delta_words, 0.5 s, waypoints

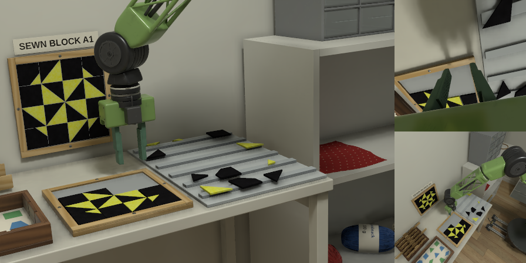R -166 400 1238, 0 100 0, 89 0 45, 42. Base. Camera 442, -1 27 96, 100 5 0

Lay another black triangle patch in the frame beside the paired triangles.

R right 37 away 77 cw 33 B500500500
